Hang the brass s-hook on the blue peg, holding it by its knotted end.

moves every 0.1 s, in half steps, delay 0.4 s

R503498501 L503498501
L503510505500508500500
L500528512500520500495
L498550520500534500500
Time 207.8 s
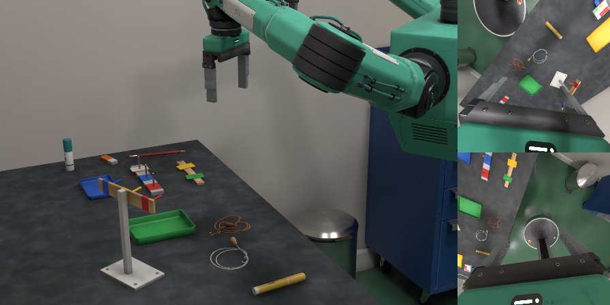C521 R532612743500600500555500583110e598574806 L497621640501600499445500417110e541581560

L494570529501548502483
L494582534501554502500
L495582531500556500483
L496580530500558500500
L495578528501558502483
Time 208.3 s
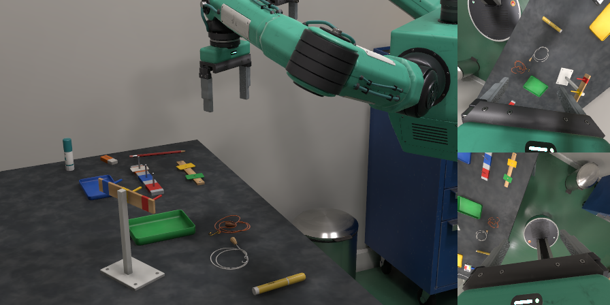C521 R532612743501600500555500583110e598574806 L496630644501600499429500429095e538583561

L496576525501556502500
L497574523501556502487
L497574523501556502500
L496574521501556502496
L498570520501556502500
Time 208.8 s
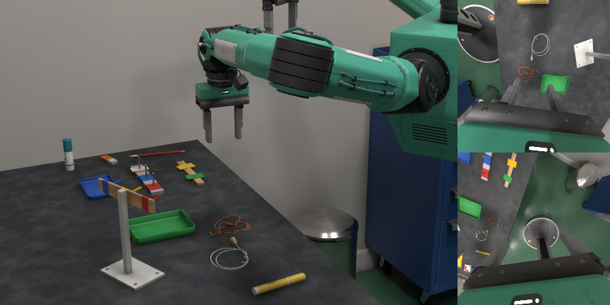C521 R532612743501600500555500583110e598574806 L494651651501600499404501471057e530586566

L497568518501558502500
L497568515501556502500
L499568514501556502500
L500566512501556502500
L499564510501556502500
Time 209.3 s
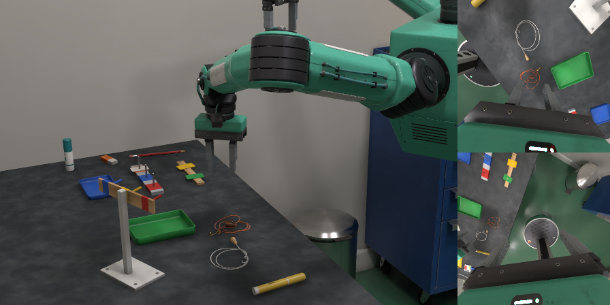C521 R532612743501600500555500583110e598574806 L492675657501600499405501531040e521586574

L499562510500556500500
L500560507500556500500
L500554504501548502500
L502548503501536502500
L504538502501522502500e483520519
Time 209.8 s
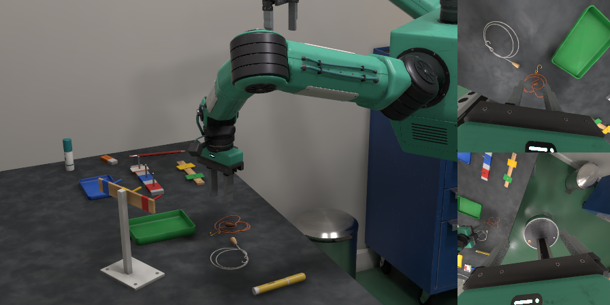C521 R532612743501600500555500583110e598574806 L491694661500600500435500576040e513588584

L503530501
L501520502
L501506502500500500500
L503498501
hold
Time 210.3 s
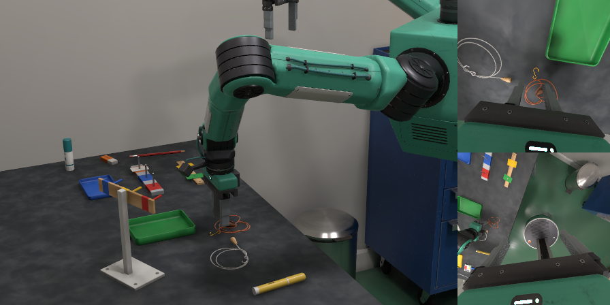C521 R532612743501600500555500583110e598574806 L491708662500600500465500594040e507592591

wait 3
L504496500
hold
hold
L503496501500500500512
L503498501500492500500
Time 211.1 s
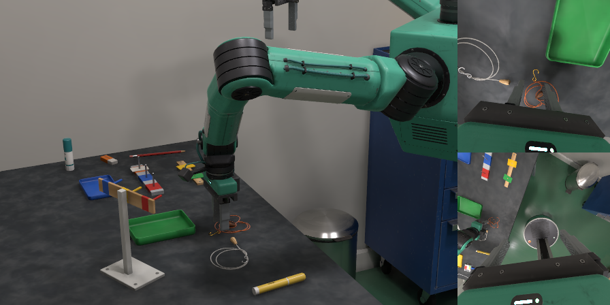C521 R532612743501600500555500583110e598574806 L491710662500600500465500594040e506594593

L500502500500478500500e495496515
L500506500500470500500e492484526
L498506501500466500500
L500508500500466500500
L500508500500466500500
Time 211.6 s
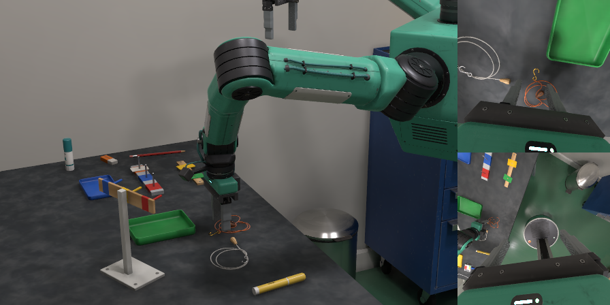C521 R532612743501600500555500583110e598574806 L491710662500600500463500593052e506594592

L499506498500470500500
L500508500500474500500
L502508499500482500500
L503506501
L503504501
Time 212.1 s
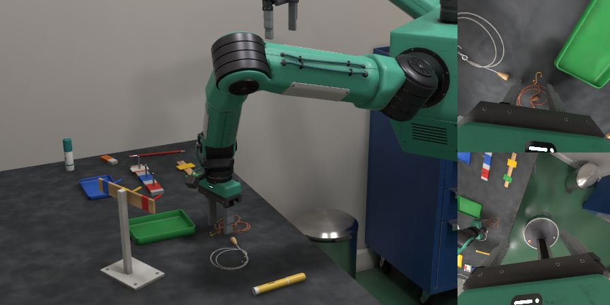C521 R532612743501600500555500583110e598574806 L490712662500600500436500577052e504592596

L503504501
L502504499
L503498501
hold
hold
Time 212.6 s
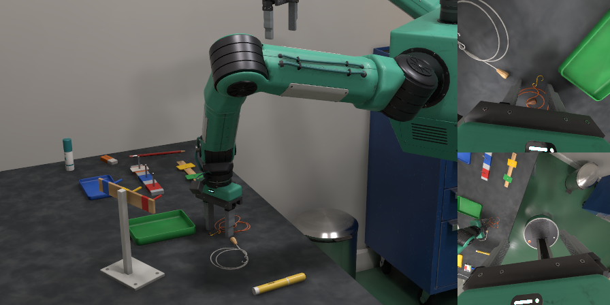C521 R532612743501600500555500583110e598574806 L490715662500600500426500567053e504593597

hold
hold
hold
L502498499501500502495
hold
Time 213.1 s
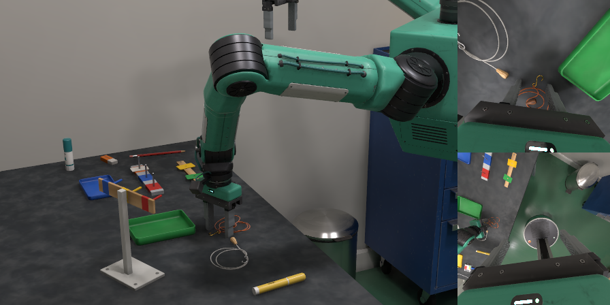C521 R532612743501600500555500583110e598574806 L490715662500600500426500567052e504593597

hold
L503498501498500501495
hold
L503498501500500500495
hold
L503498501500500500495
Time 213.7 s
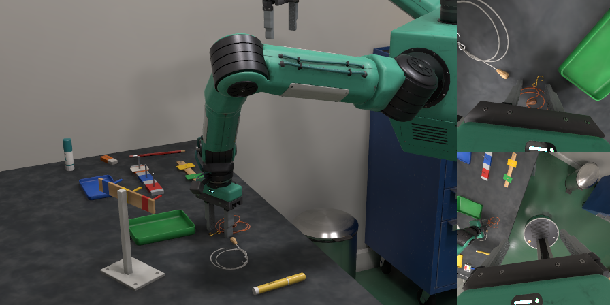C521 R532612743501600500555500583110e598574806 L490715662500600500426500567047e504593597

hold
L503498501500500500495
hold
L502498499500500500495
hold
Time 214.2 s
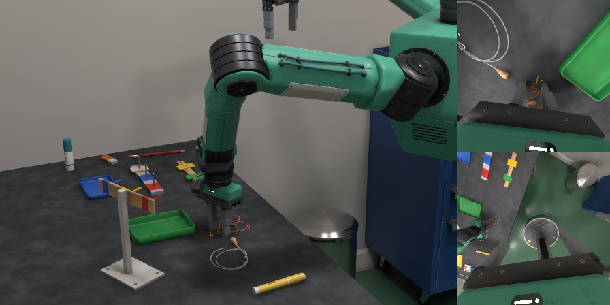C521 R532612743501600500555500583110e598574806 L490715662500600500426500567032e504593597

L503498501500500500495
hold
L503498501501500502495
hold
L503498501500500500497
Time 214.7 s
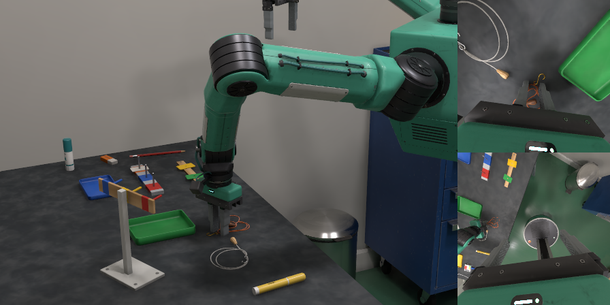C521 R532612743501600500555500583110e598574806 L490715662500600500426500567017e504593597

hold
L500498500500500500497
hold
L504498500498500501497
L504498500
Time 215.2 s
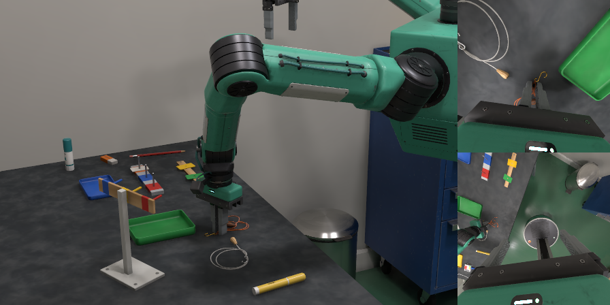C521 R532612743501600500555500583110e598574806 L490715662500600500426500567009e504593597

L503498501500500500500
hold
hold
L503498501500500500505
hold
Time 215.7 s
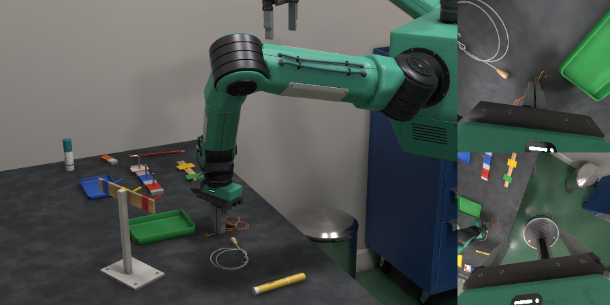C521 R532612743501600500555500583110e598574806 L490715662500600500426500567001e504593597

hold
hold
hold
hold
hold
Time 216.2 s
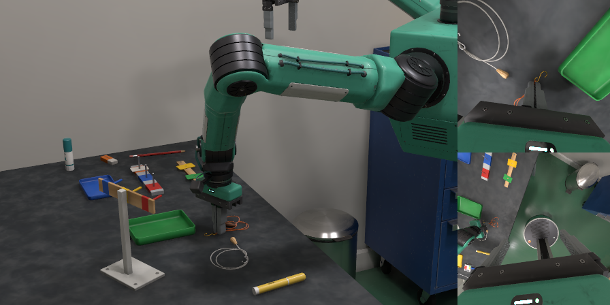C521 R532612743501600500555500583110e598574806 L490715662500600500426500567002e504593597

L502498499500500500512
hold
hold
L503498501
L503498501501500502504
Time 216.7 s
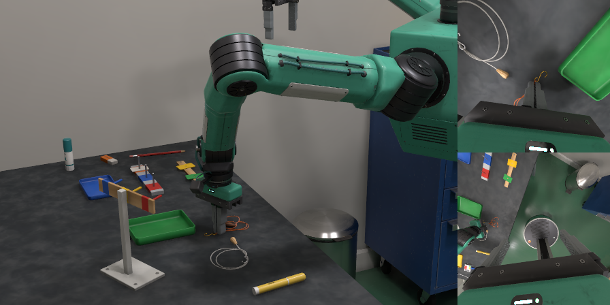C521 R532612743501600500555500583110e598574806 L490715662500600500426500567003e504593597

L503492501
L503488501500504500508
L499484498500516500500
L497484495498530501506
L496486493498536501500
L494490494500536500504
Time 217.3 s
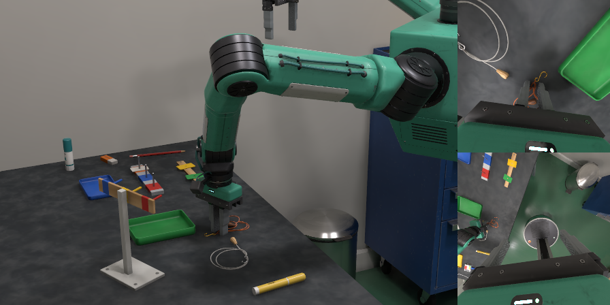C521 R532612743501600500555500583110e598574806 L490714662500600500426499567018e504593596

L495494496500536500500
L497498495500532500500
L501498497500518500500
L502498499
hold
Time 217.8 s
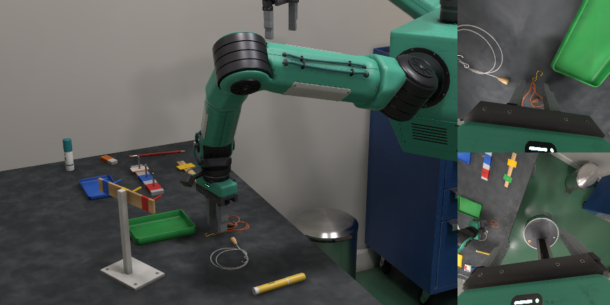C521 R532612743501600500555500583110e598574806 L489711660500600500446500584036e505592594

hold
L503498501498500501496
L503502501498496501500
L503508501500494500500
L503510501500496500500
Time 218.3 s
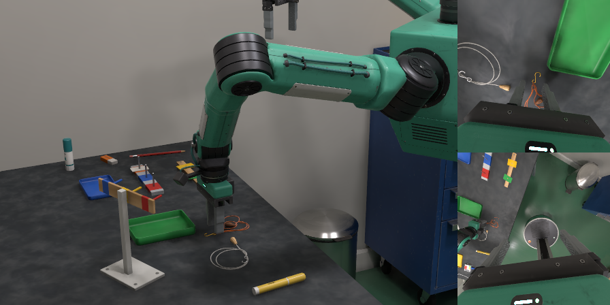C521 R532612743501600500555500583110e598574806 L488711660500600500460500591036e506592594

L503508501
L503506501
L502504499
L502504499
L503504501
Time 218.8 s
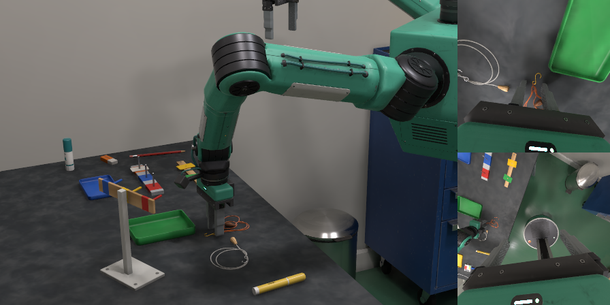C521 R532612743501600500555500583110e598574806 L488713660500600500457500590032e505592595

L503502501
L503498501
hold
hold
hold
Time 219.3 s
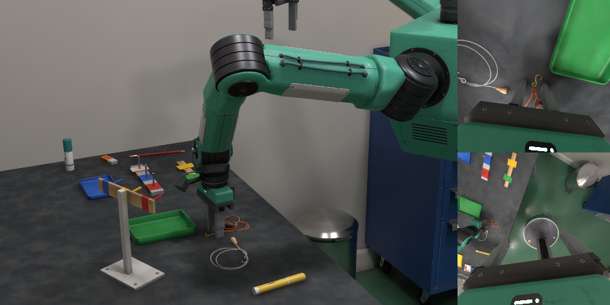C521 R532612743501600500555500583110e598574806 L488715660500600499457500590032e504593596

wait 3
L503498501500500500495
hold
L503498501501500502495
hold
L503498501500500500495
hold
L501500502500500500495
hold
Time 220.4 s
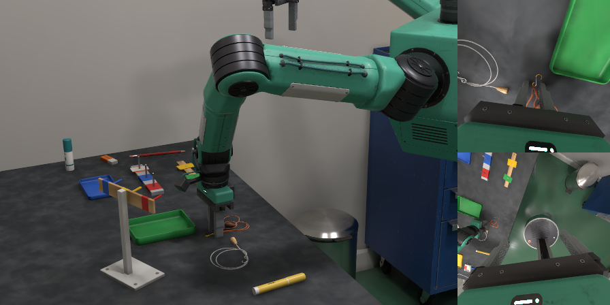C521 R532612743501600500555500583110e598574806 L488715660500600500457500590023e504593596

L502498499500500500496
hold
L501500502500498500497
hold
L503498501501500502500
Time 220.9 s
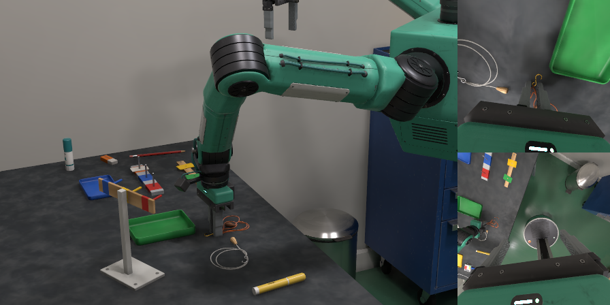C521 R532612743501600500555500583110e598574806 L488715660500600500457500590013e504593596

hold
hold
L503492501
L503482501
L503466501
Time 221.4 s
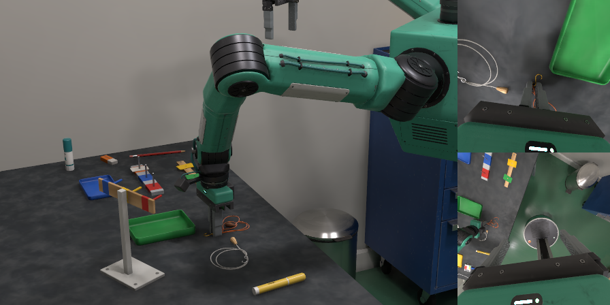C521 R532612743501600500555500583110e598574806 L488715660500600500456500590008e504593596

L504454500
L504450500
L503454501
L503468501
L503482501
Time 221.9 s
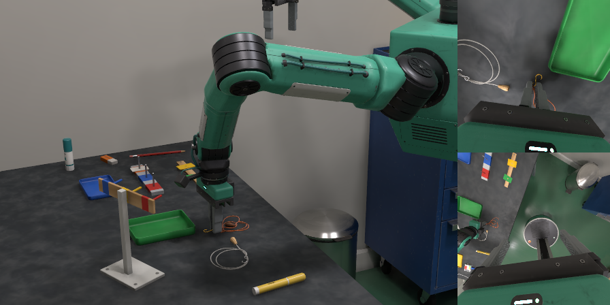C521 R532612743501600500555500583110e598574806 L488711660500600500456500590008e506592594

L502490499
hold
L503498501
hold
hold
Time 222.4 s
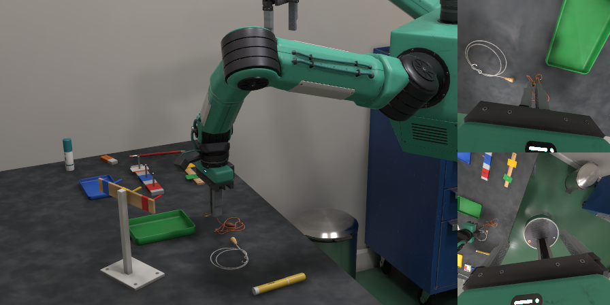C521 R532612743501600500555500583110e598574806 L488701660500600500456500590008e509588590

hold
L503496501498500501500
L500484500493496508500
L497470499485490518500
L490456499478482526500
L479446496471478533500
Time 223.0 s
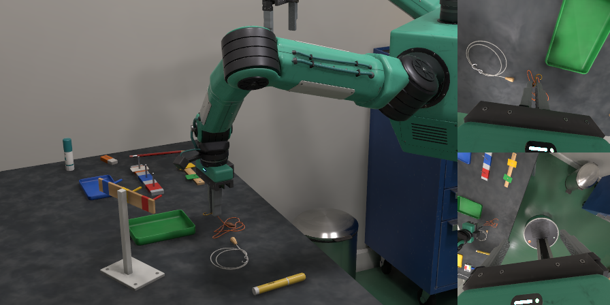C521 R532612743501600500555500583110e598574806 L488701660500600500456500590008e509588590

L466442489469476539500
L455444487473476541500e495456572
L447450480474478543500e490486547
L439452475474478543500e483512531
L435458471477480543500e481518527
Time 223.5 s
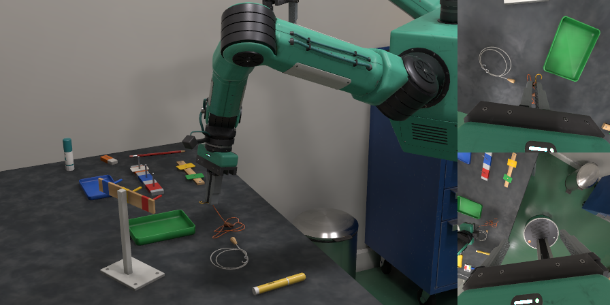C521 R532612743501600500555500583110e598574806 L485692659482597482446505584008e508577600

L432462470479482547500e479522528
L433464467478484550500e478528529
L433470465478484550500e479524540
L435476464480486549500
L440480463481490548500
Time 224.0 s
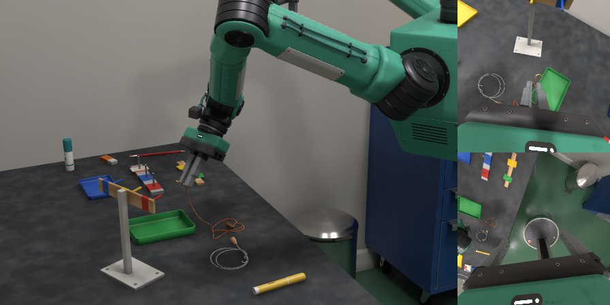C521 R532612743501600500555500583110e598574806 L469679653454576454428498569008e506573611

L452486468485494541500
L466492473488496535500
L480496481491496524500
L490498487495498515500
L497498495498500508500
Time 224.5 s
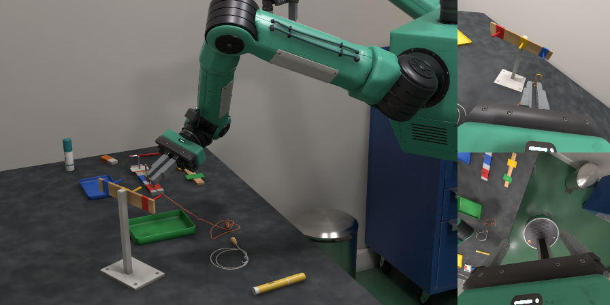C521 R532612744501600500555500583110e598574806 L449672644434538435425476562008e501579621

L502496499
hold
hold
hold
hold
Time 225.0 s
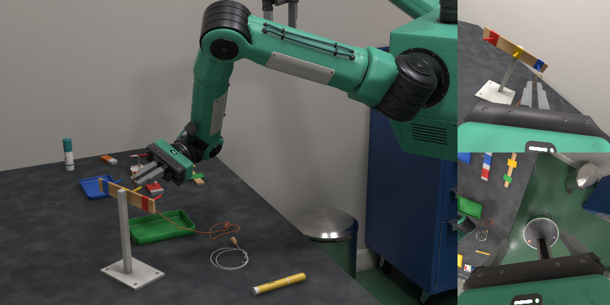C521 R532612743501600500555500583110e598574806 L443671639430519431429465562008e498583627

hold
hold
hold
hold
hold
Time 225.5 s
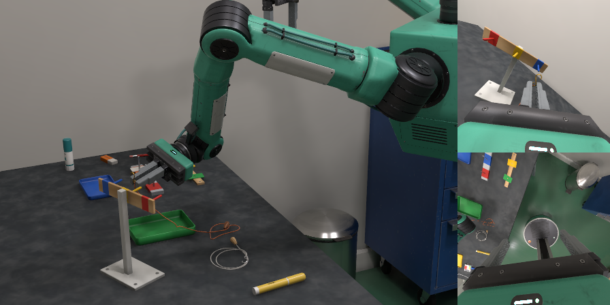C521 R532612743501600500555500583110e598574806 L443671639430519431429465562008e498583626

hold
hold
hold
hold
hold
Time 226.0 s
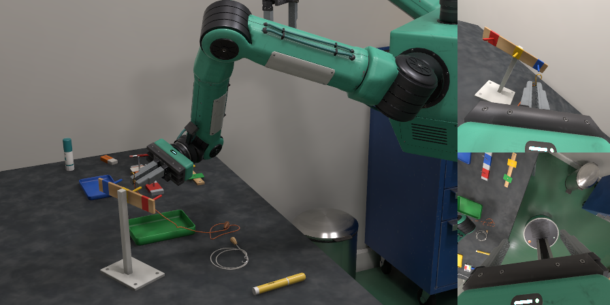C521 R532612743501600500555500583110e598574806 L443671639430519431429465562008e498583626

hold
hold
hold
hold
hold
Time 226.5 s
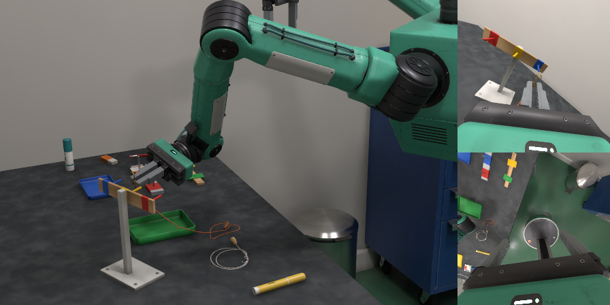C521 R532612743501600500555500583110e598574806 L443671639430519431429465562008e498583626

hold
L501498497
L497498495
L492498491
L490498487
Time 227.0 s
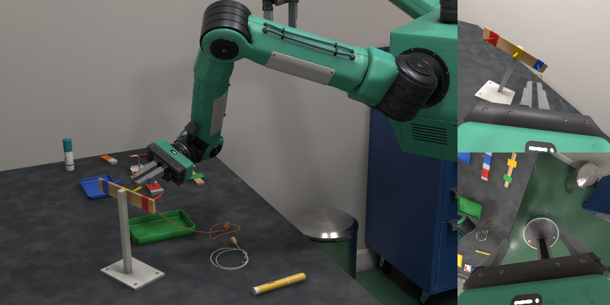C521 R532612743501600500555500583110e598574806 L443671639430519431429465562008e498583626

L488498486
L487498485
L488498484
L489500485
L489500485
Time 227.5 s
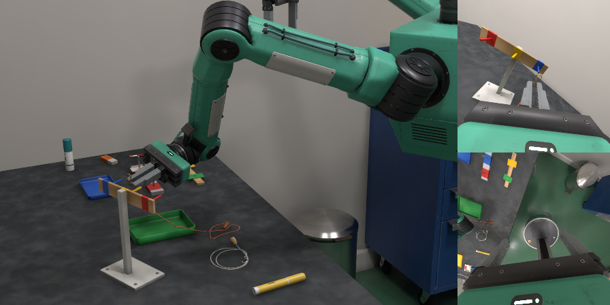C521 R532612743501600500555500583110e598574806 L441672637430519431429466562008e499583625

L489500485
L489498488e497512490
L491498489e497516483
L496500493e497518483
L500498496e496518486
